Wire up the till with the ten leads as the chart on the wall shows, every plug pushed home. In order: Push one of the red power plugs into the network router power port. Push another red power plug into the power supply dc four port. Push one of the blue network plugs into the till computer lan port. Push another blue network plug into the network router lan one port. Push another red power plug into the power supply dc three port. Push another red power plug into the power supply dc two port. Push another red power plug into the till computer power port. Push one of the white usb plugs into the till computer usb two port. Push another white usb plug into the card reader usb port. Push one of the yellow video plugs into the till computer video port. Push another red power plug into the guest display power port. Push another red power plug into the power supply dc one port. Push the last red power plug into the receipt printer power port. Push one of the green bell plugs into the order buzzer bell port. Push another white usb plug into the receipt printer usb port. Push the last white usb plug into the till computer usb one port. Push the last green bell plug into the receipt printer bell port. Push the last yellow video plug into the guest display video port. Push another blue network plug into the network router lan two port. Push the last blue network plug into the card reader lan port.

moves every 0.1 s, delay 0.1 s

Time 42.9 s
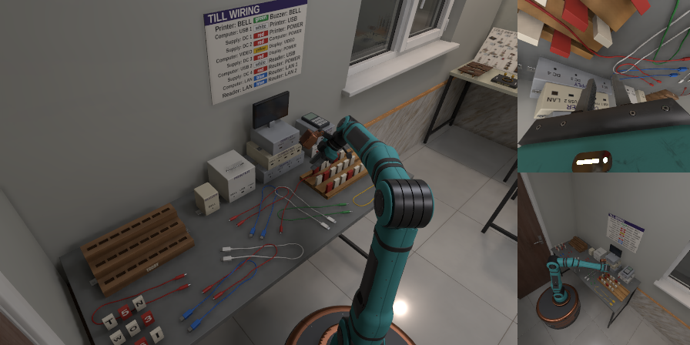C540 R554726520445584496512503401029

R460497417499459498500
R461500417500458498500
R461503418500457498500
R461507420500457498500
R462511422500456498500
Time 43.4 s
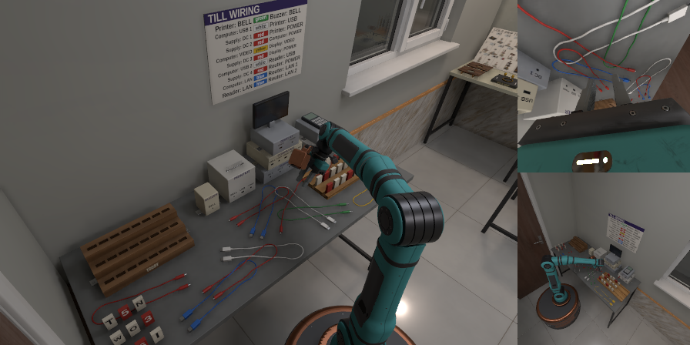C540 R540726493456585472557503418029

R463515427501456498500
R466519433501456498500
R470522446501459498500
R476523459501464499500
R483520474500472499500
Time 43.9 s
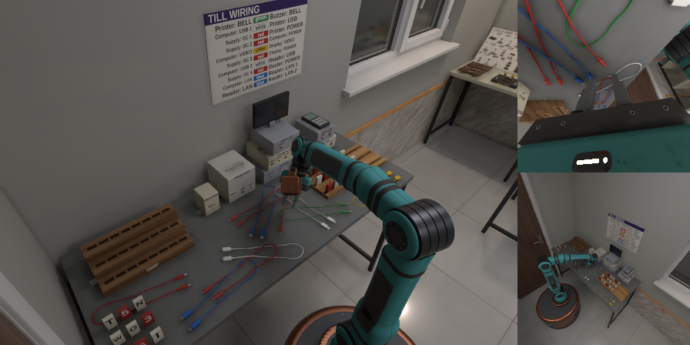C540 R526732465482587454594501465029

R489516486500480500500
R494510493500488500500
hold
hold
hold
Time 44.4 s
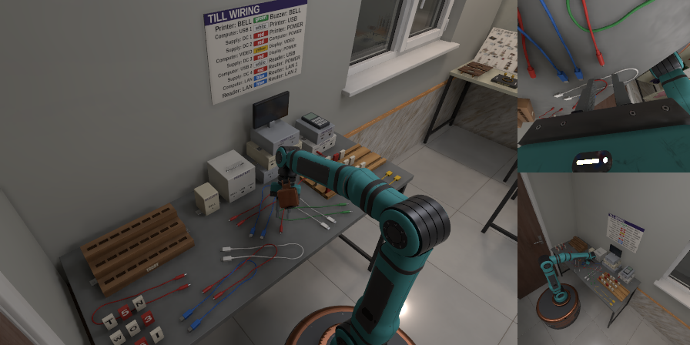C540 R522738460493587452599501487029

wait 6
R501499500
hold
hold
hold
R501504499
R500509499500499499500
R500517497499498499500
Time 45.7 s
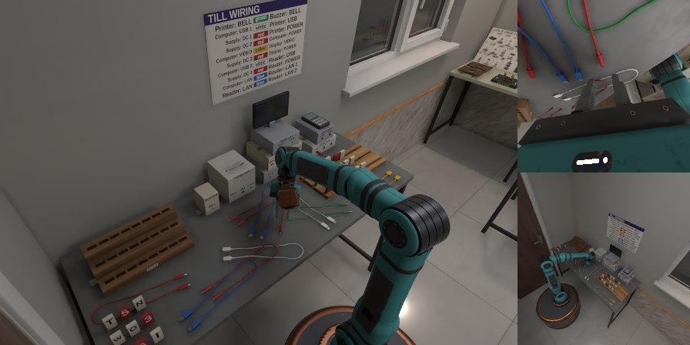C540 R522738460493587452599501487029

R499523495499497499500
R499527494
R499527495499498500500
R500524497
R500520498
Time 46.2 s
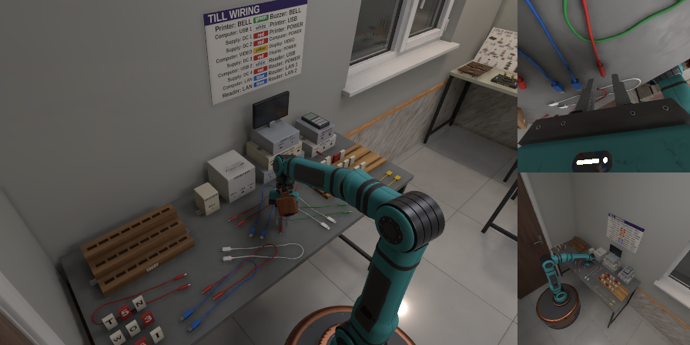C540 R522748458495587450600500491029

R500515499
R500510499
hold
hold
hold
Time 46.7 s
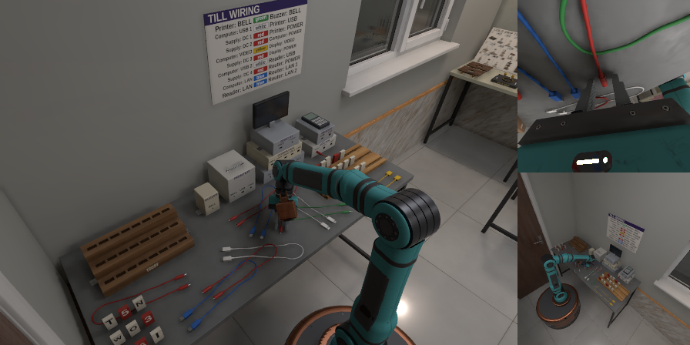C540 R522753458495586450600500491029

R501499499500500500470
hold
hold
hold
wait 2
R500491500
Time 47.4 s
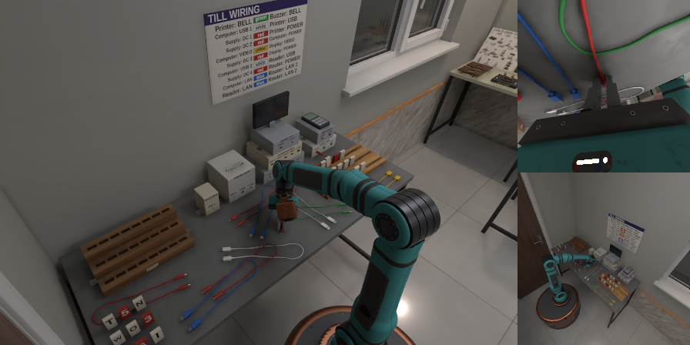C540 R522753458495586450600500491010

R500481501
R501464504
R501450508
R502439515500503500500
R502434521500507500500
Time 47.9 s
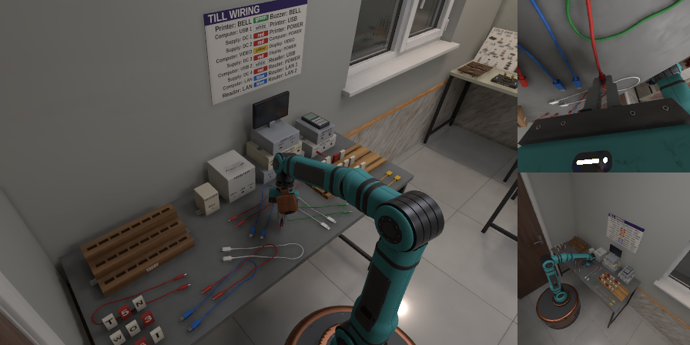C540 R522743460495587450600500491010

R502433528500515500500
R502434533500523500500
R502437538500531500500
R502441541500537500500
R502446542500541500500
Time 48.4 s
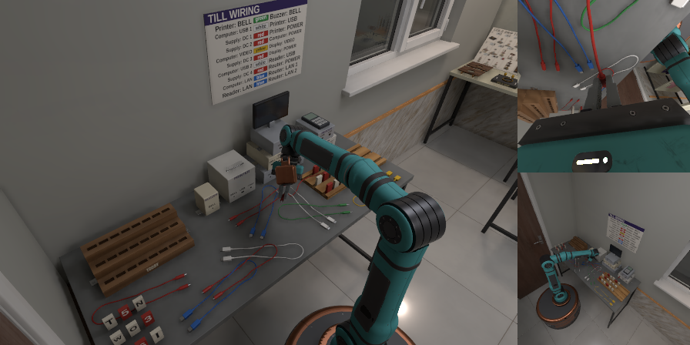C540 R522718471484587453594500467010

R502450542500543501500
R502453542501544501500
R502455541501544501500
R502457541501544501500
R502458540501544501500
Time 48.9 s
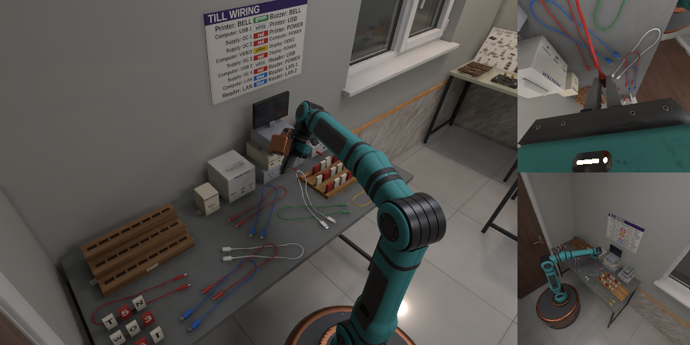C540 R523699489459587471558500418010

R503458539501544501500
R503457539501544501500
R503455538501544501500
R503452538501544500500
R503447537501543500500
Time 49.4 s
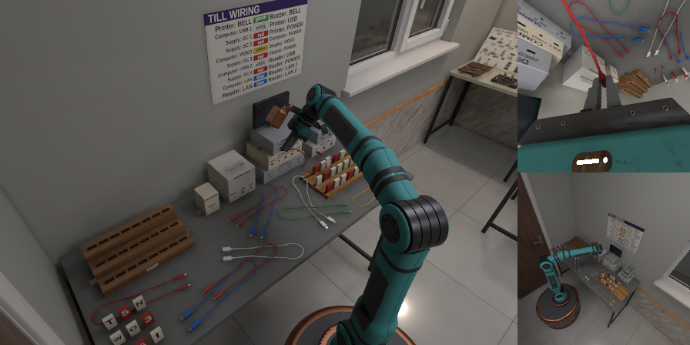C540 R524683504450587497505500400010

R503442534501540500500
R503442527501533501500
R502446520501524501500
R501456512501515501500
R500467506
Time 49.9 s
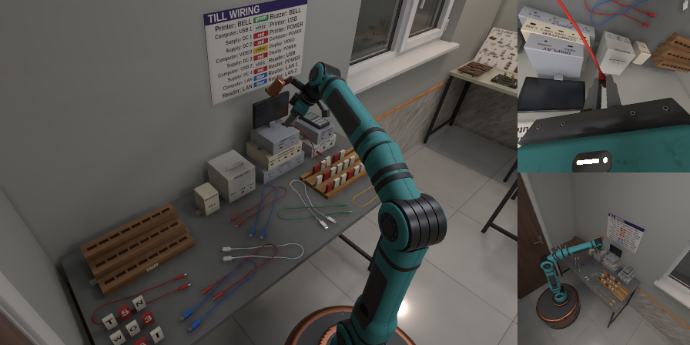C540 R524663514453586518464500407010

R500480502501504500500
hold
hold
hold
hold
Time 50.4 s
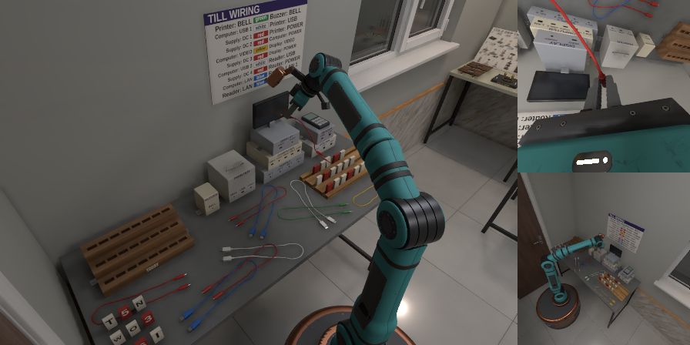C540 R524658515454586520461500408010

hold
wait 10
R509498504
R519498512500500501500
R536498524500502501500
R550499535500505502500
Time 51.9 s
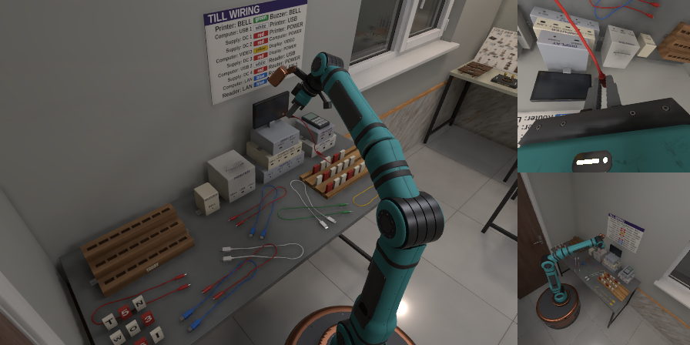C540 R527658517453586520461500408010

R563501542501509502500
R570502546501512503500
R574506547501515503500
R574510547499516504500
R573516546495517507500
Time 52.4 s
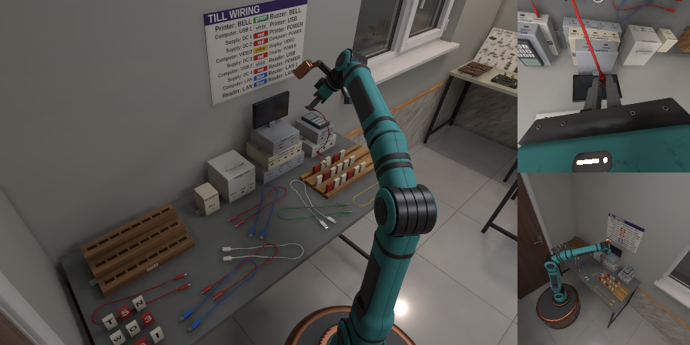C540 R553659535453584527448498415010

R570523544490518510500
R563536541487518512500
R552549536485517512500
R533564527485515511500
R515574517486513510500
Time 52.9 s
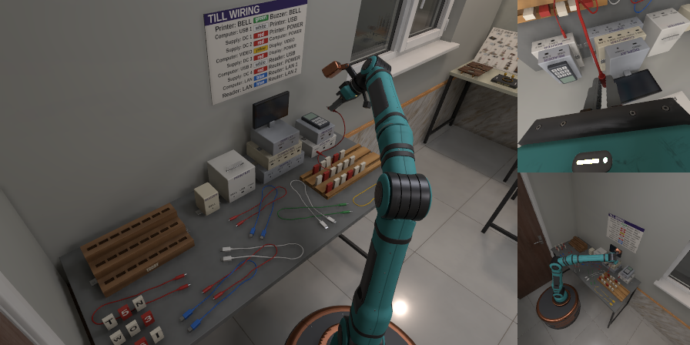C540 R576673551447581525432477430010

R497581507489510507500
R486583499492506503500
R478583493495503501500
R474583490497501499500
R471582488498500499500
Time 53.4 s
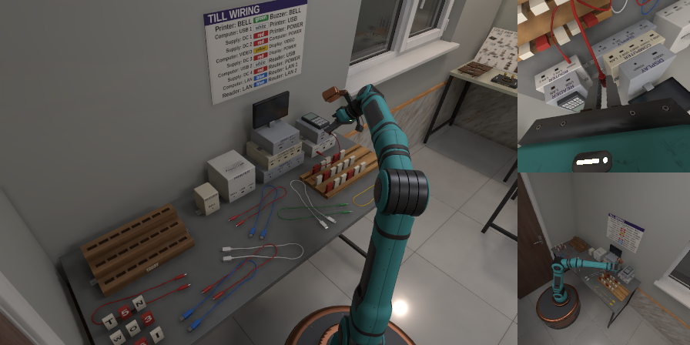C540 R572705552444580521428465439010

R470581487498499498500
R468578490
R466574494
R466565501
R467553508
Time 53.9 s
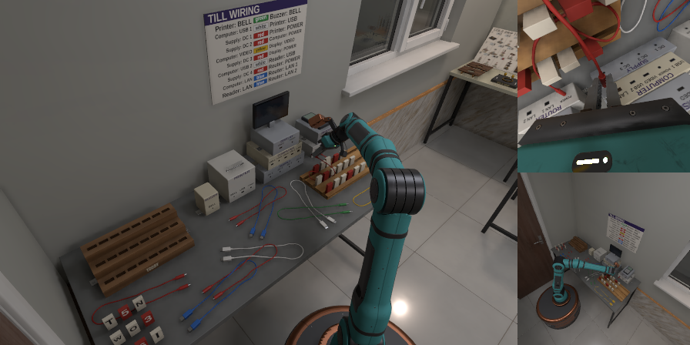C540 R560735549445582518428465439010

R473537512
R479523513
R487512509
hold
hold
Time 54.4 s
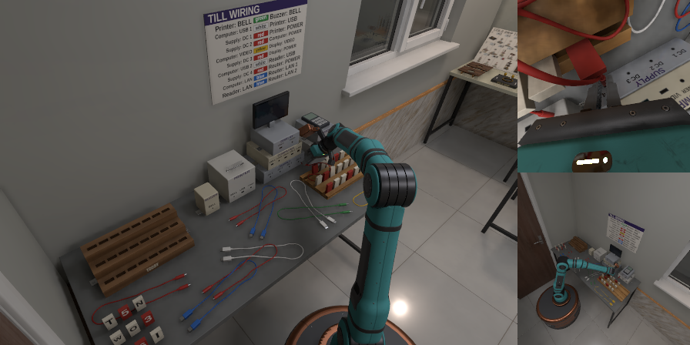C540 R552745554445582518428466439010

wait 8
R499498499
hold
hold
R499500499
R498502500
R498504501
R497505502501501500500
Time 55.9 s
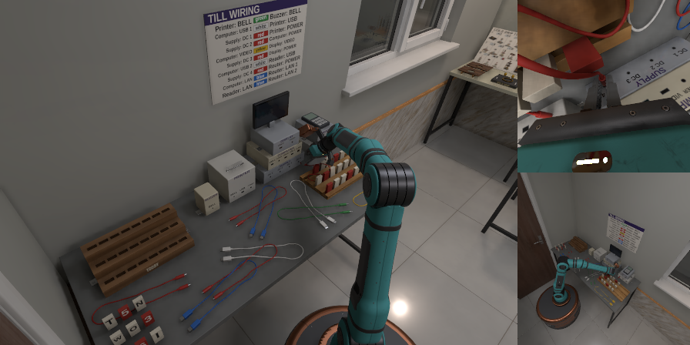C540 R552745554445582519428466439010

R497504503
R496502504
R495500504
R495499505
R495499505
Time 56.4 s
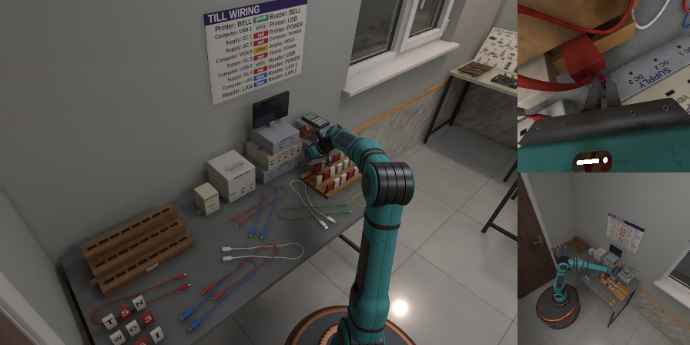C540 R551747556445581520428466440010

R495499505
R493499507
R492499508
R491500509
R499500499501500500500
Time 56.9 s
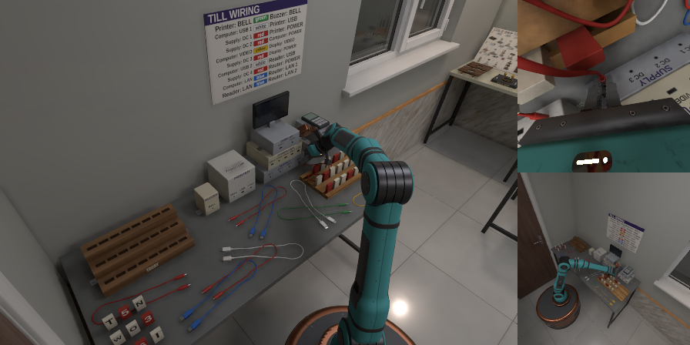C540 R550747556446582518428466440010

R499501498501500501500
hold
hold
hold
hold
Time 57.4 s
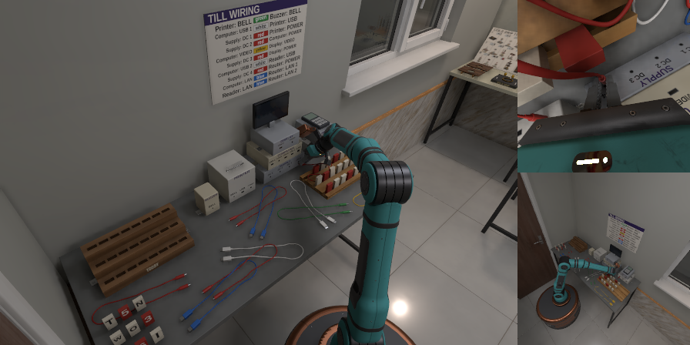C540 R550747557445582518428466440010

R500498497
R502497496500500499500
R504497494498499498500
R506496493497499497500
R506497493497499497500
R504497494497499497500
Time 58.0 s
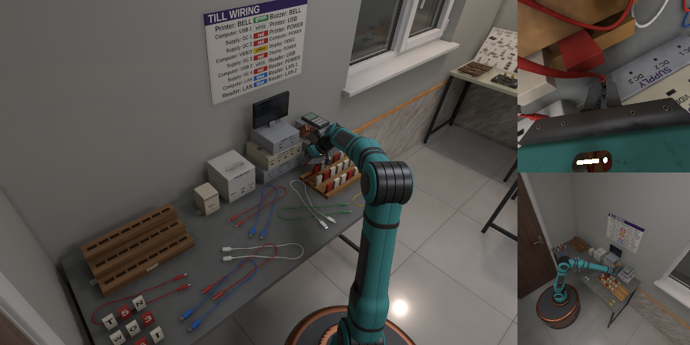C540 R551747555446583517428466440010

hold
R501498497
hold
hold
hold
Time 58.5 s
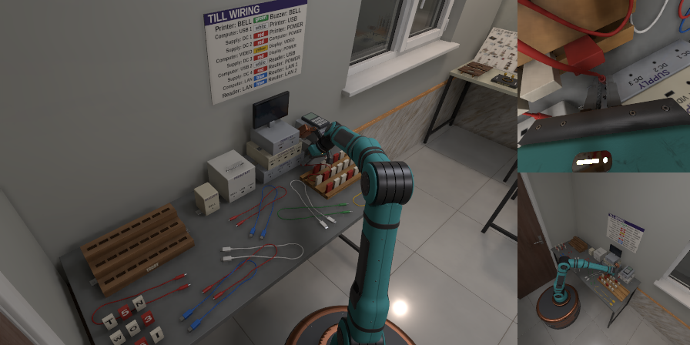C540 R552746554448585514428466440010

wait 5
R500499499
hold
R501499499
hold
hold
hold
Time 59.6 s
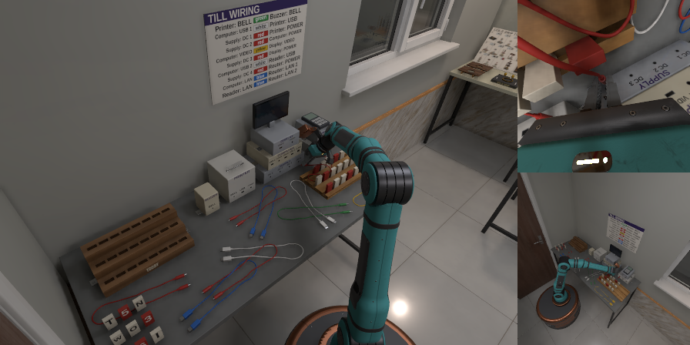C540 R552746554448585514428466440010

R499498499502500501500
R499498499503501503500
R498497500506503505500
R498497502509504507500
R498497502510504508500
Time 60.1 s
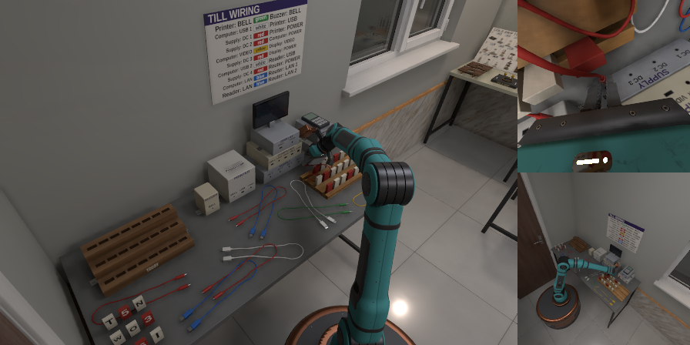C540 R552746554446582518428466440010

R498497502510504508500
R499497501508503506500
R499498500506503504500
R499498500504502502500
hold
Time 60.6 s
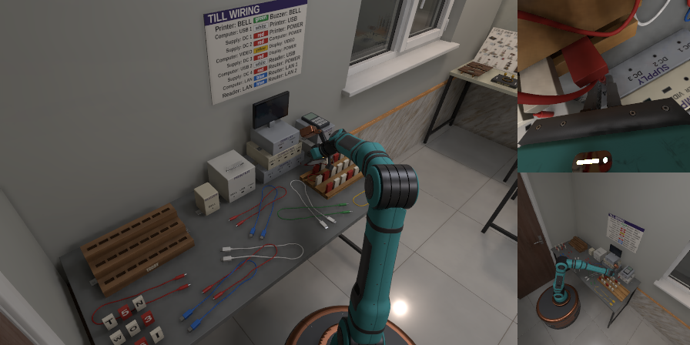C540 R552746555440575529428466439010

hold
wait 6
R499499500
R498499501
R497499502
R497498502
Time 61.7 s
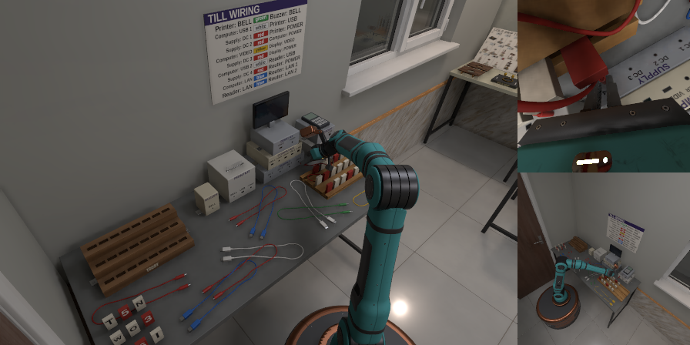C540 R551746556440574530428466440010

R497498502
R497498502
R497498502
R497498502
R497498502
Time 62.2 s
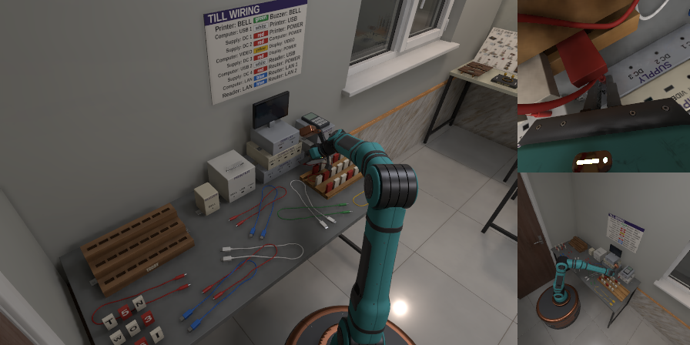C540 R550746557440574530428466440010

R497498503
R496498503
R496498503
R500499499500500500500
R500499499501500501500
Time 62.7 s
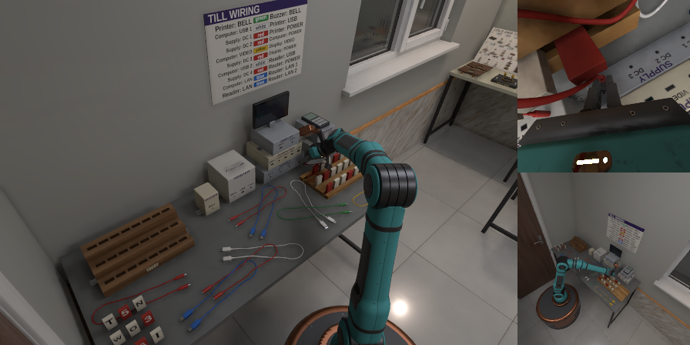C540 R550746557441575529428466440010

hold
hold
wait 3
R498499500
R498500500499500499500
R497501500498499499500
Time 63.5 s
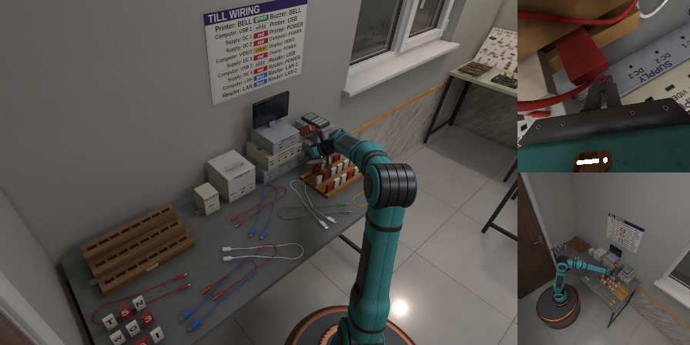C540 R550746557440574529428466439010

R497501500498499499500
R497502500498499499500
R497503500497499499500
R497504499
R497505499497499499500
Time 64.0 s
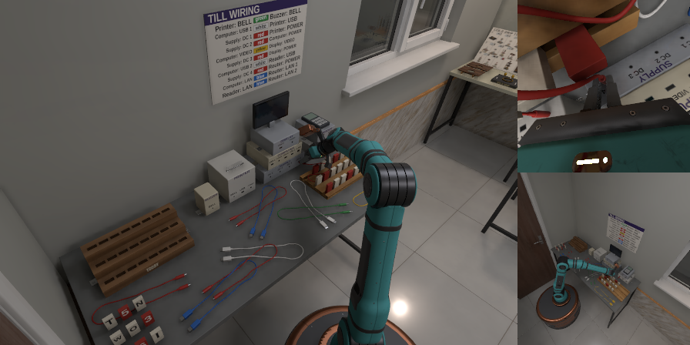C540 R550746557441576527428466439010

hold
hold
hold
hold
R497503500499500500507
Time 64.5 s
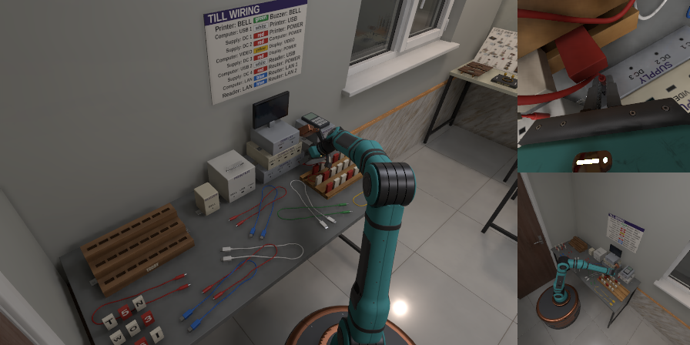C540 R550746557441577525428465440010

hold
hold
hold
R498501500
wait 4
R497502499
R497503499
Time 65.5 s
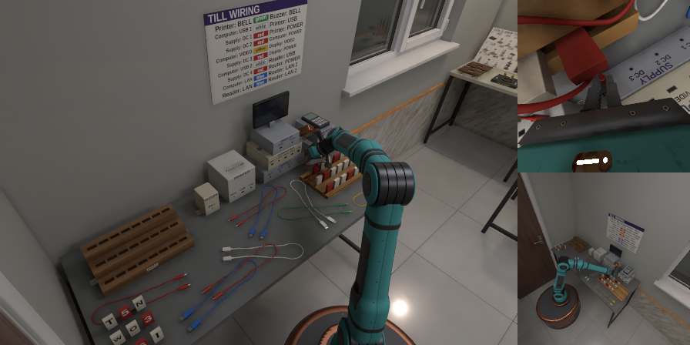C540 R550747557441577524429464440011

hold
R497503499500500500507
R497503499
hold
hold
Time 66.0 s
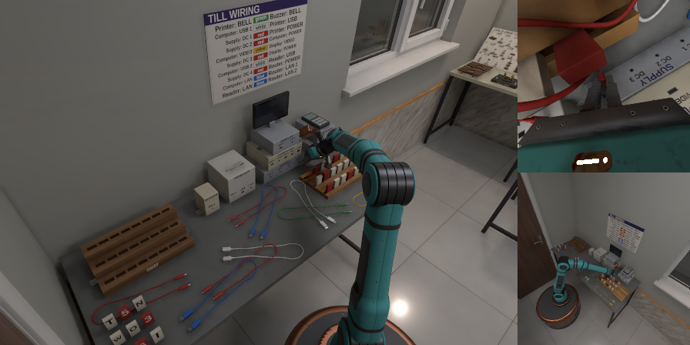C540 R549748557441577524428464440011

hold
R498501500
hold
hold
hold
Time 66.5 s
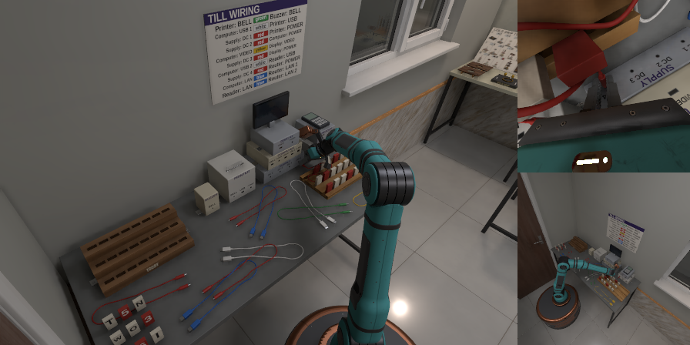C540 R549748557441577524428464440011

hold
R499500500501500500490
hold
R499499500
R499499499500500500500
R499499500
R498499501
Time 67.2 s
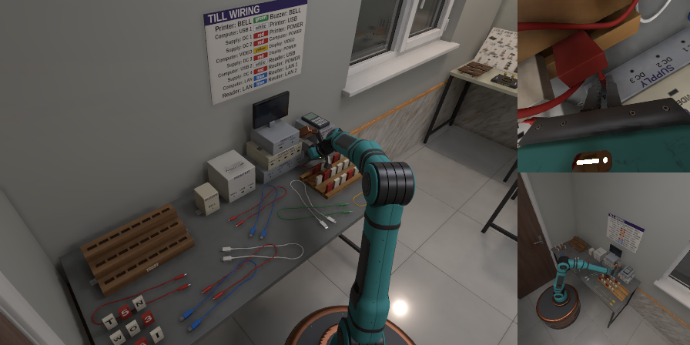C540 R549748557441577524428465440010

R497499503
R495499504
R495499505
R494499506
R494499506
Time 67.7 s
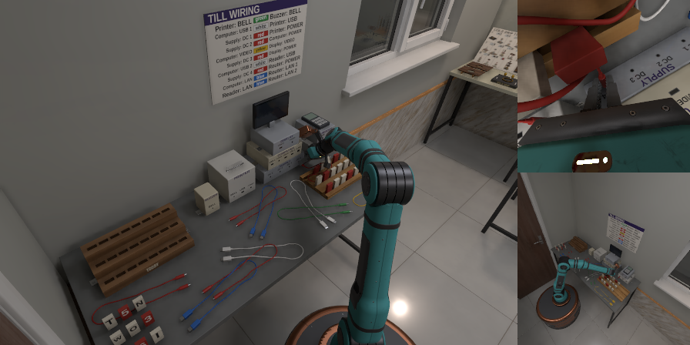C540 R549748557441578523429464440010

R493499507
R494499506
hold
hold
R499499499501500500500
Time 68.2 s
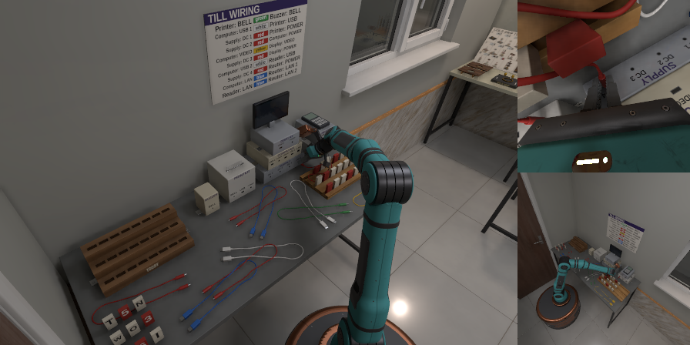C540 R548748558442578522429464440010

R499499499501501501500
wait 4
R500498499500500500500
hold
hold
hold
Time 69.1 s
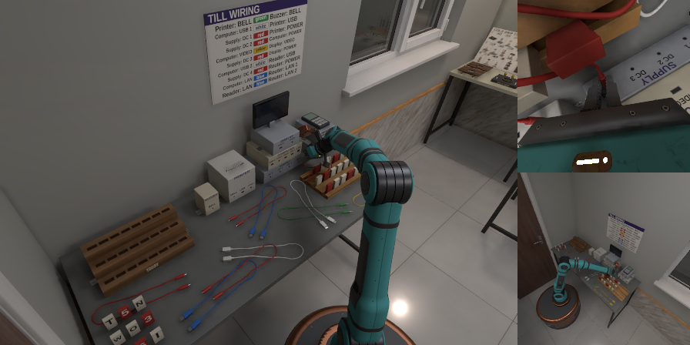C540 R548748558442578523428464440010

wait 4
R500498499500500500511
hold
hold
hold
R500498498
R501492496502501501500
